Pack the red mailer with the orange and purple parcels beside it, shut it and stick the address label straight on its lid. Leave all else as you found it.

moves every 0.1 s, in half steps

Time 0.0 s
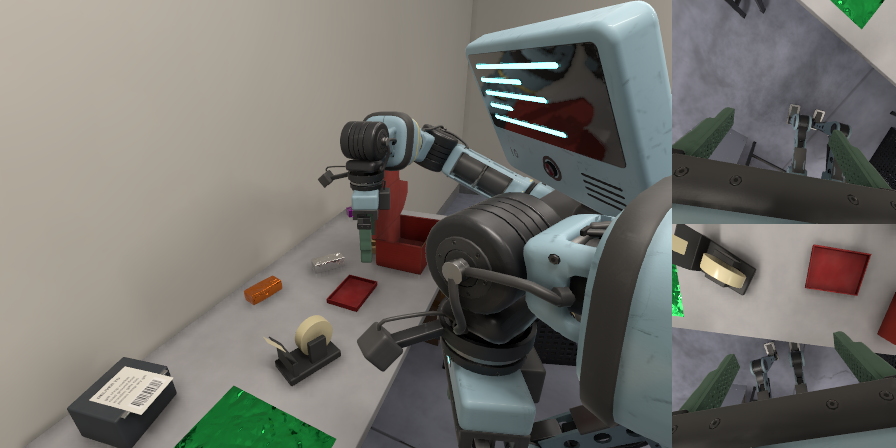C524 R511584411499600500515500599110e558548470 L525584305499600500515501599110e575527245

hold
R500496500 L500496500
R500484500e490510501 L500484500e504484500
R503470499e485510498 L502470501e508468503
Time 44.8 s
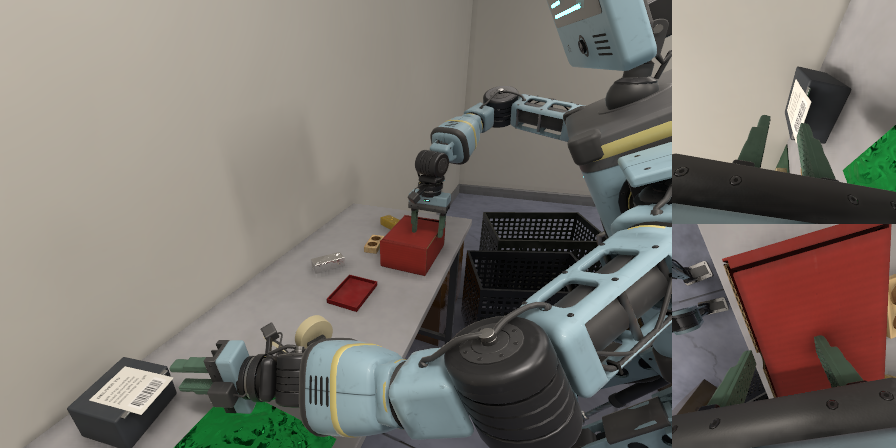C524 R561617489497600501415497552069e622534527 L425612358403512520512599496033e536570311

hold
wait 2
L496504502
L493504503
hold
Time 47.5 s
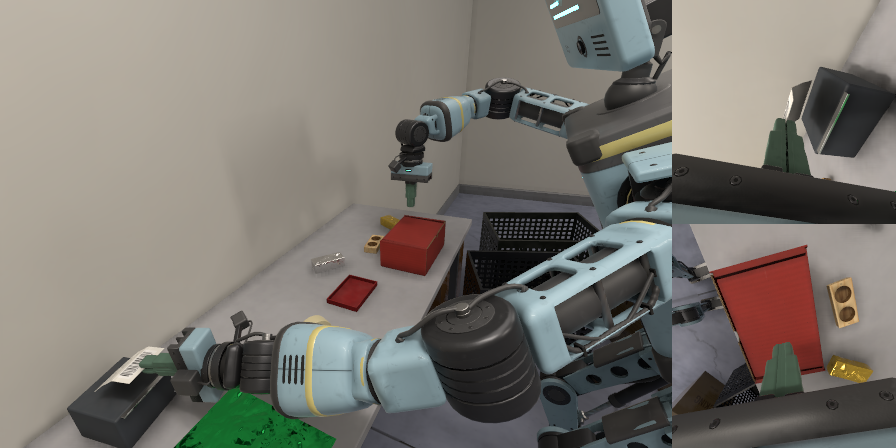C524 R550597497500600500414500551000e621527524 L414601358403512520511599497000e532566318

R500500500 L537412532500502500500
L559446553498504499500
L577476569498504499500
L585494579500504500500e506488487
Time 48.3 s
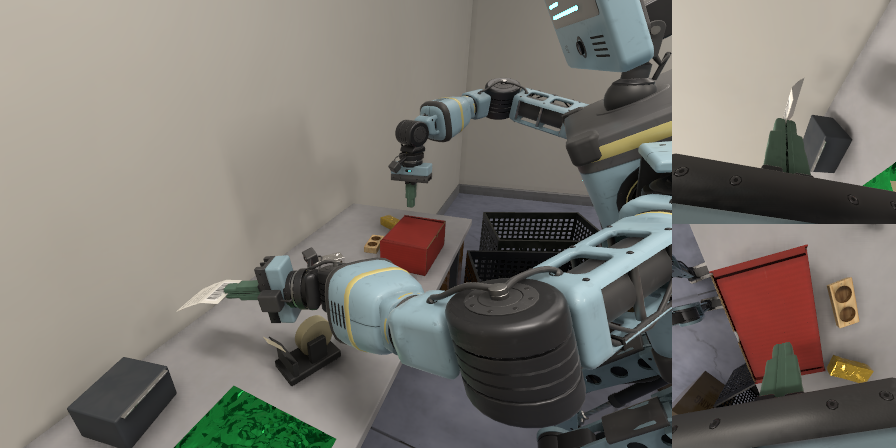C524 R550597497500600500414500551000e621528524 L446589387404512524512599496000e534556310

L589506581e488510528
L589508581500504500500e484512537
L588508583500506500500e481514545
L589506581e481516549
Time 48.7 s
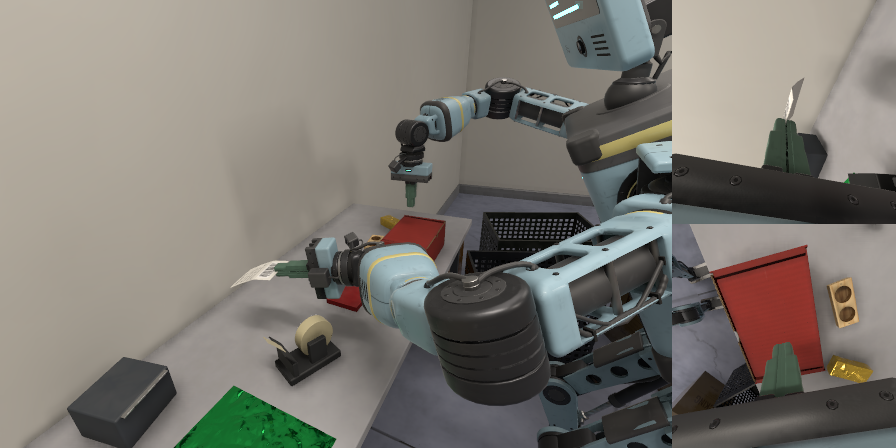C524 R550597497500600500414500551000e621527524 L465590405405512528512599495000e531559318

L589506581500504500500e481518561
L589504581500504500500e481518568
L589506581500504500500e483520577
L589508581500504500500e486522583
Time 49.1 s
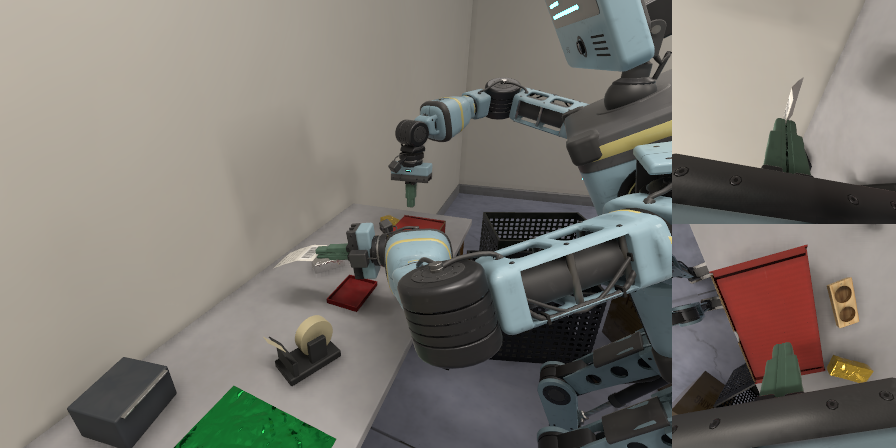C524 R550597497500600500414500551000e621527524 L485591423406513531512599495000e527563333

L587506580500504500500e492524589
L589506581500504500500e499526593
L589504581499506502500e505526598
L589506581e510524601
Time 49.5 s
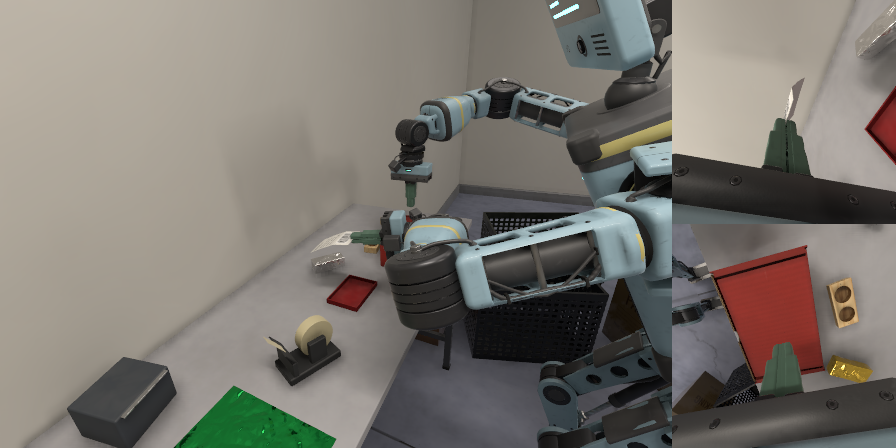C524 R550597497500600500414500551000e621527524 L505592441407512534511599495000e526569353

L587506580500504500500e518524603
L589504581500504500500e528524602
L589506581500504500500e537524600
L589506581500506500500e542520599
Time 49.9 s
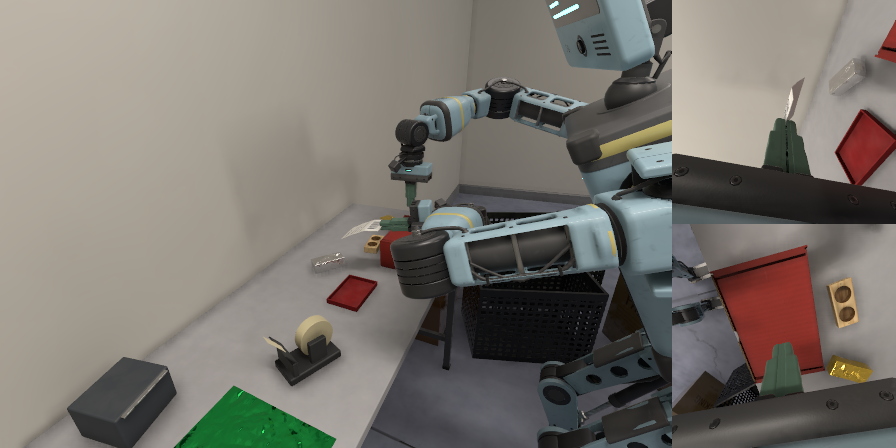C524 R550597497500600500414500551000e621527524 L525593459408512537511599494000e532574376

L589508581500506500500e549518596
L589504581e558516592
L589504581500504500500e565514589
L590506579500506500500e569512583
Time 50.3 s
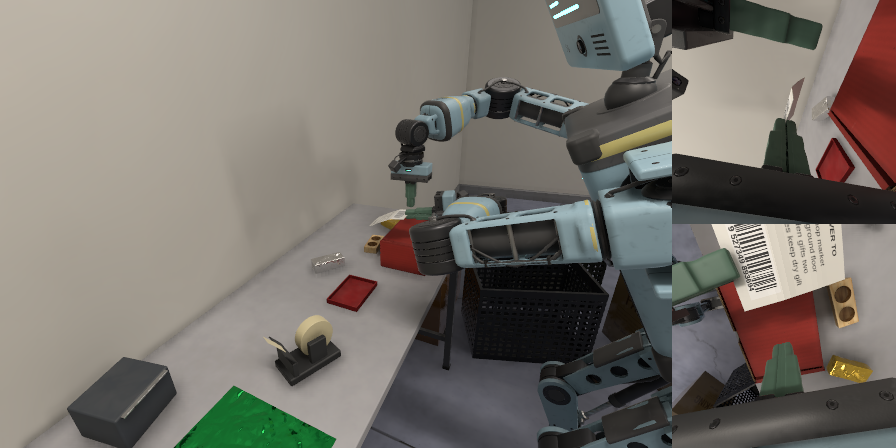C524 R550597497500600500414500551000e621527524 L545595477409512540511599494000e545578397

L585510576e572512573
L568524561500504500500e565514554
R496498488497498501500 L558542550
L525554527
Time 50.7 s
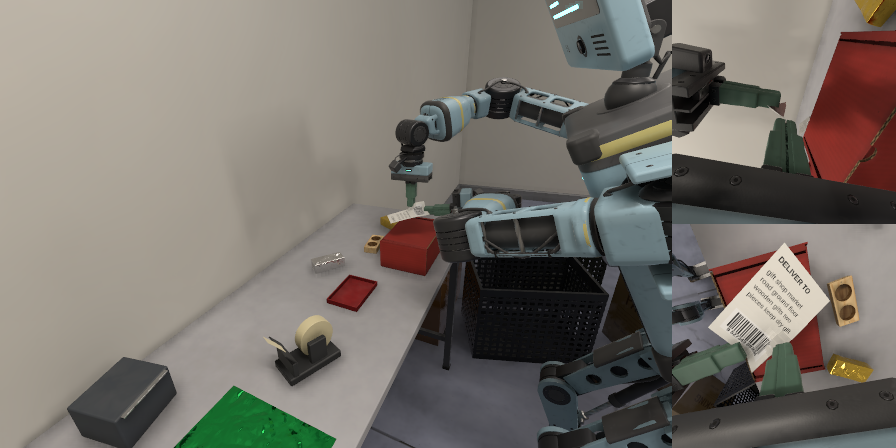C524 R551597497501600500414501550000e621527524 L559600491409512540510599494000e560581410

L514560508
L512548500
hold
hold
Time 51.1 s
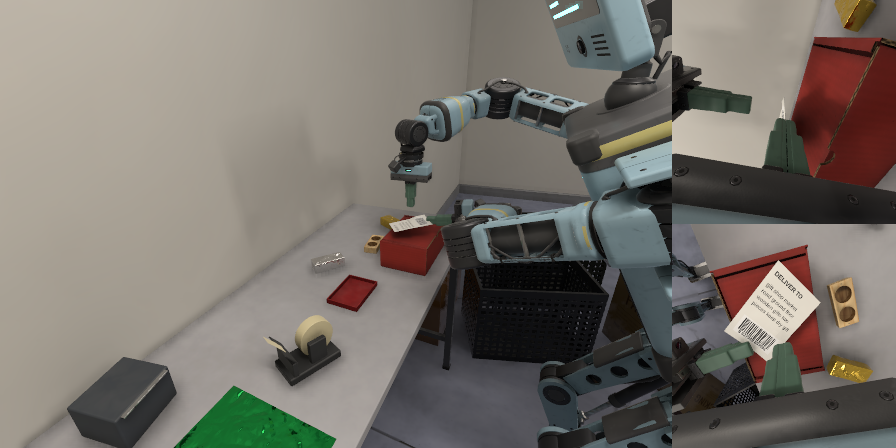C524 R550597497500600500414500550000e621527524 L561608492410512542510599494000e563585410

hold
hold
hold
hold
L501498498
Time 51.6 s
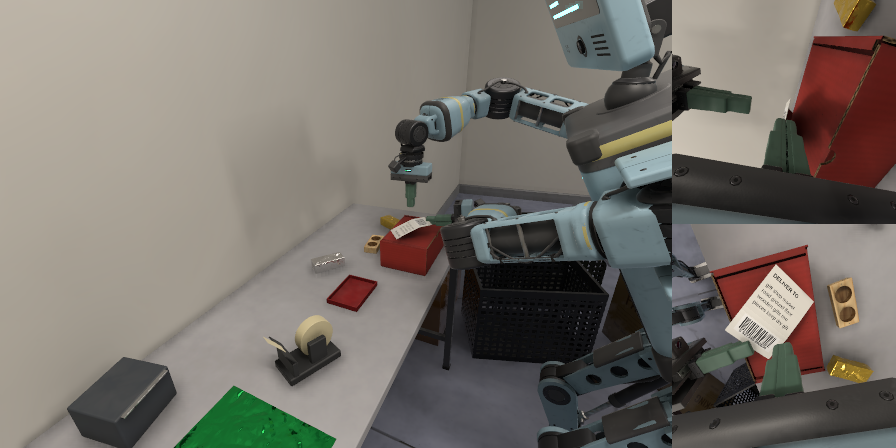C524 R550597497500600500414500550000e621527524 L561608492410512542511599494000e563585410

hold
hold
hold
L497494501
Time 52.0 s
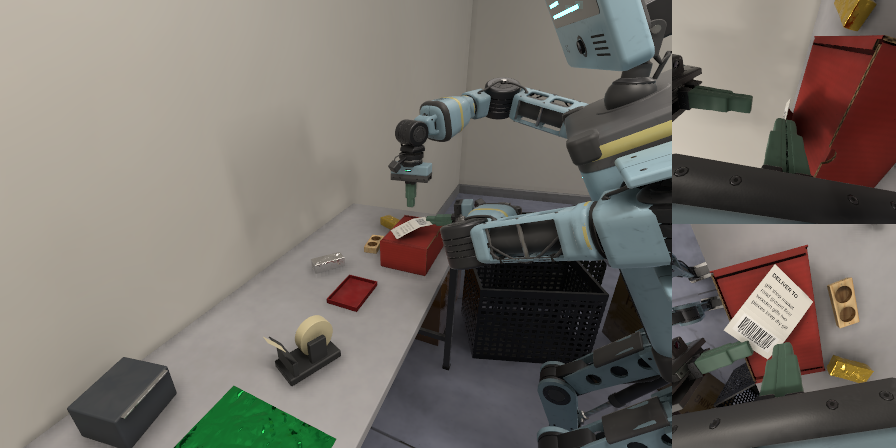C524 R550597497500600500414500550000e621527524 L561608492410512542511599494000e563585410

L494486501
L494484501
L497486501
L497492501
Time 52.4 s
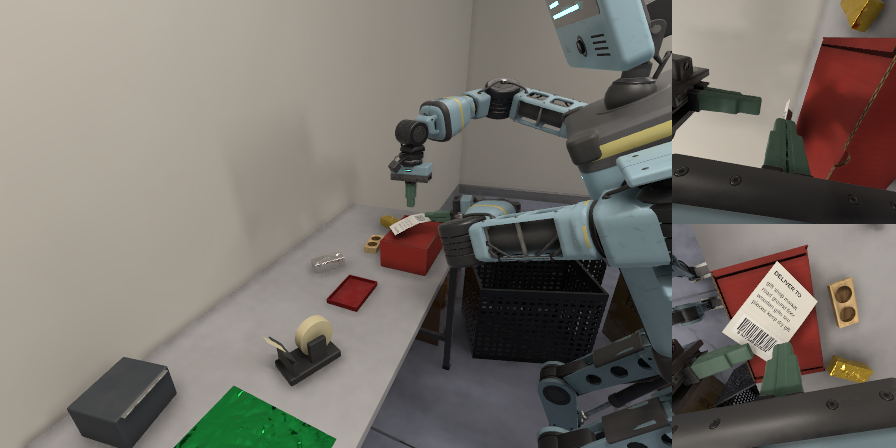C524 R550597497500600500414500550000e621527524 L560604492410512542511599494000e561584410

hold
L500500500
hold
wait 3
L502500501
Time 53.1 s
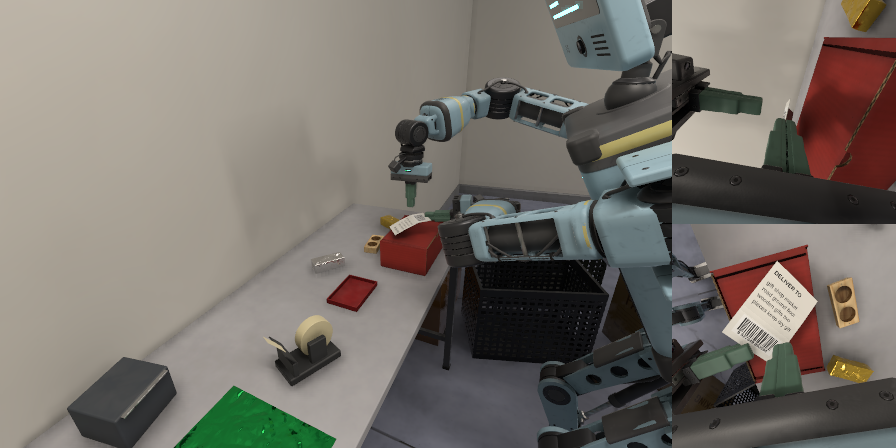C524 R550597497500600500414500550000e621527524 L560604492410512542511599494000e561584410

hold
hold
hold
L503502499503514499500
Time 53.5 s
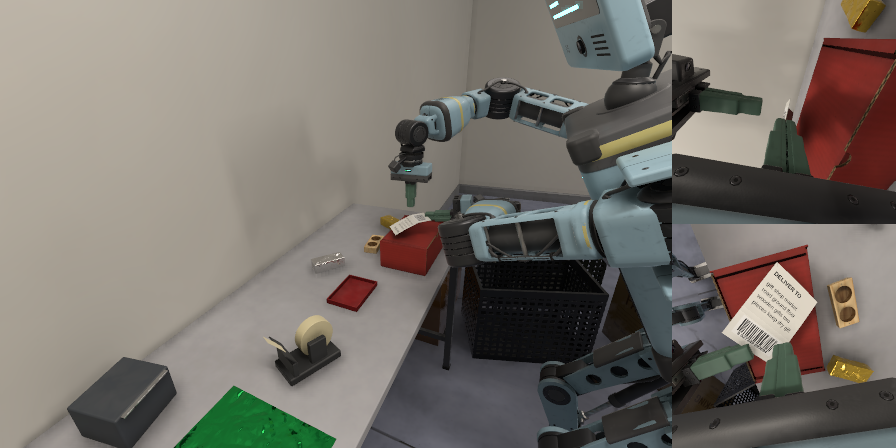C524 R550597497500600500414500550000e621527524 L561604492411512543511599494000e561584410

L504502498503526499500e462490474
L503502495503528499500
L507500497504528498500
L507502497502530497500
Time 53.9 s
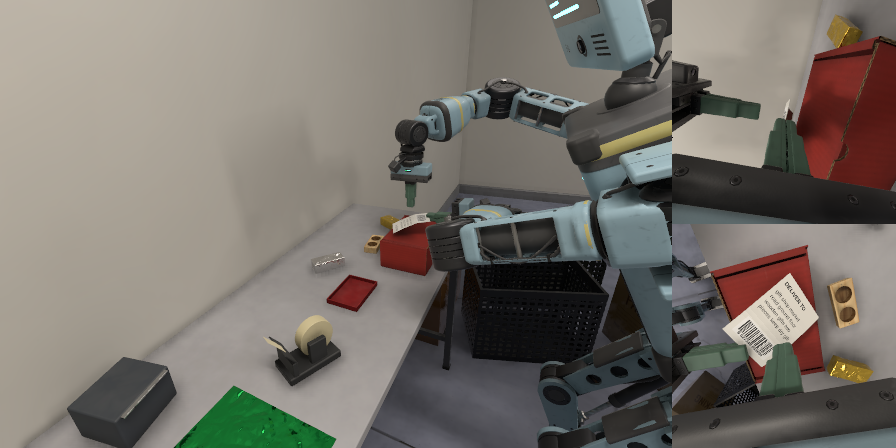C524 R550597497500600500414500550000e621527524 L562604491423512562511599494000e553582404

L507502497502530497500
L508502495504530498500
L508500495504530498500e462480467
L508500495504530498500e463476468
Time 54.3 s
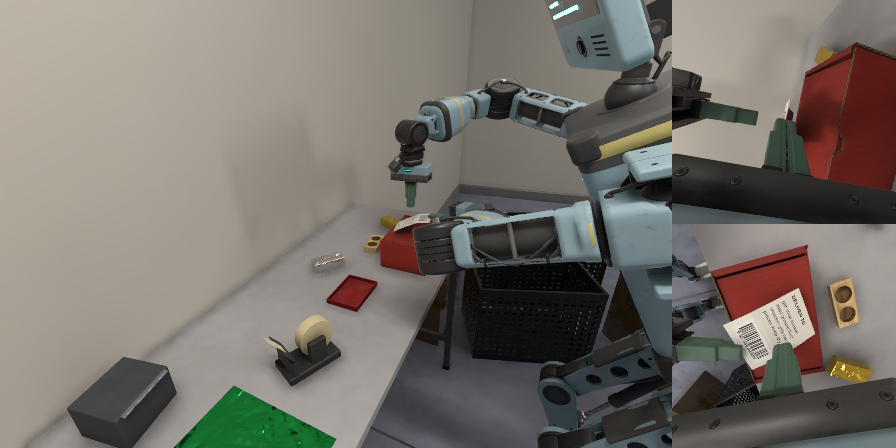C524 R550597497500600500414500550000e621527524 L563605490439512579511599494000e545579396

L508502495504528498500
L507508497503524499500
L504512498501518498500
L501510498500508500500
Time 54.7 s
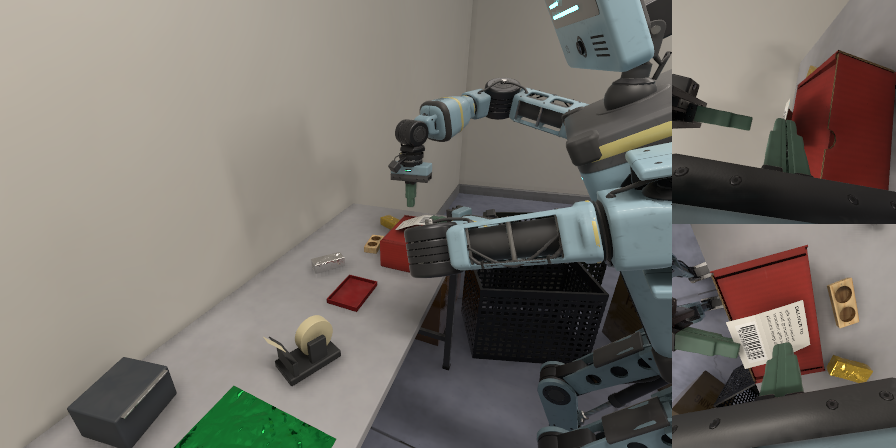C524 R550597497500600500414500550000e621527524 L565606490453511587511599494000e539576390

hold
L502500501500500500500
hold
R497504501 L500502500
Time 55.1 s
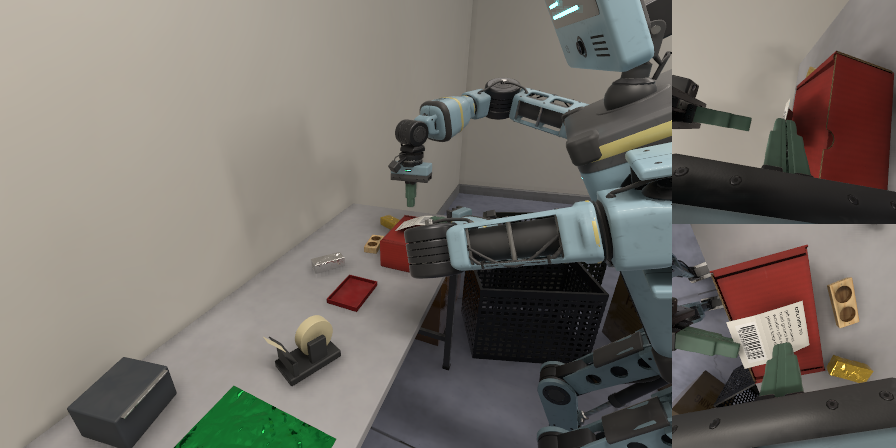C524 R550597497500600500414500550000e621527524 L565607490453510588511599494000e539577389

R485522505 L494512501500496500500
R473542509 L490524501500494500500
R470564510 L493532500
R474572507e474540489 L497530501e508512503
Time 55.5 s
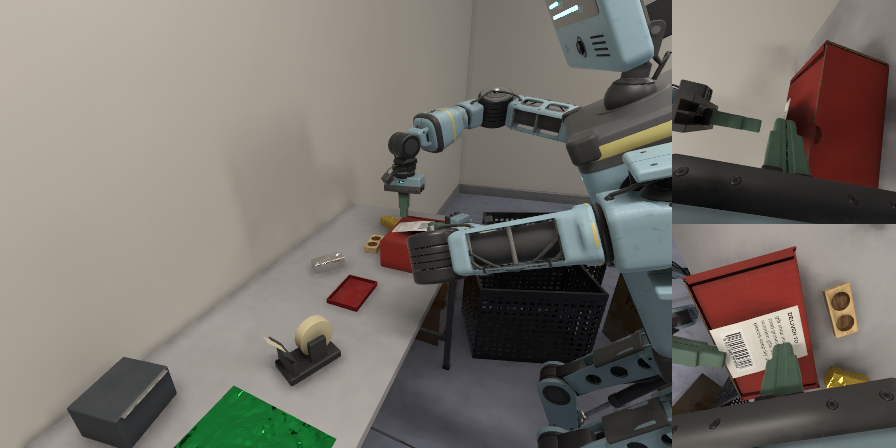C524 R545608499500600500414501550000e616533523 L563612490451511586511599494000e541580389

R486562503e484532492 L500518500
R496544502e490522496
R500532500e498512499
R501522498 L500500500
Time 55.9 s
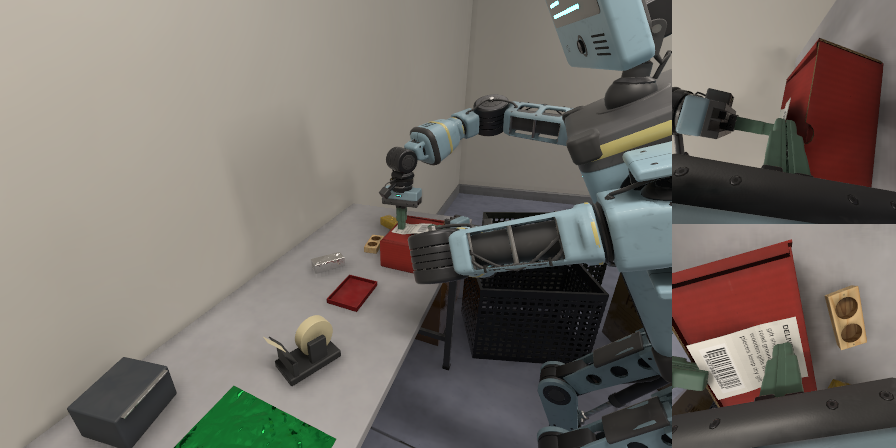C524 R543616499500600500414500550000e614538521 L564613490451510586511599494000e541580390

R500514500
hold
R500514500
hold
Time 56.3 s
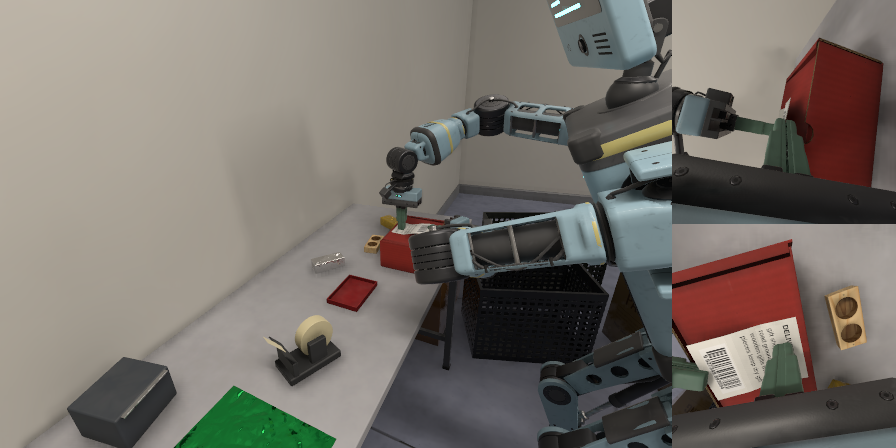C524 R543616499500600500414500550000e614539521 L564613490451510586511599494000e541580390

L500498500500500500514
L500496500
L500494500
L500500500
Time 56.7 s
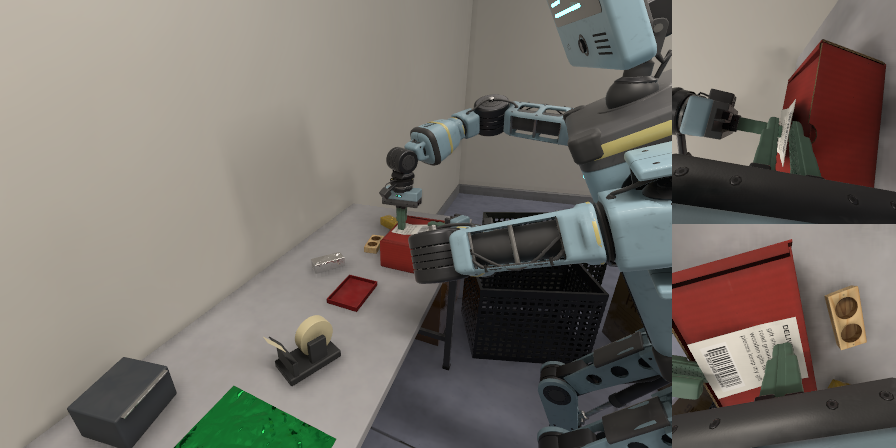C524 R543616499500600500414500550000e614539521 L564612490451510586511599494014e541580390

L503500499
L514500492
L526498481500500500506
L517492466
